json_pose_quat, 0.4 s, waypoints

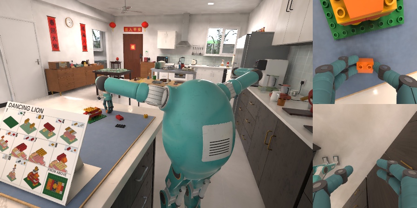R 362 -661 120, -1 -1 -100, -4 -100 1, 45, tips 0 -32 146, 12 30 146, -12 31 147. L 544 440 31, -1 0 -100, 91 41 -1, 25, tips 0 22 144, 12 -20 146, -12 -20 146. Base. Camera -742 542 502, 88 -36 -31, -36 -93 4
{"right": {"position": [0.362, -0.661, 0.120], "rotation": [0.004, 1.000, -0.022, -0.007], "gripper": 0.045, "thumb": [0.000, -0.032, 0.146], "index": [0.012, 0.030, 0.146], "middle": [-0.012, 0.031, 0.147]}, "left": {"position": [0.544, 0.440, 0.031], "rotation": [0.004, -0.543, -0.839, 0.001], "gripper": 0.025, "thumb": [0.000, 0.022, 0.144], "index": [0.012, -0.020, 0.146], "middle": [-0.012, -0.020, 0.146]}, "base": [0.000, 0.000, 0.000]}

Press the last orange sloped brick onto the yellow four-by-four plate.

{"right": {"thumb": [0.000, -0.031, 0.146]}, "left": {"position": [0.543, 0.442, 0.050], "rotation": [0.004, -0.558, -0.830, 0.001], "gripper": 0.010, "thumb": [0.000, -0.007, 0.131], "index": [0.012, 0.002, 0.137], "middle": [-0.012, 0.002, 0.137]}}
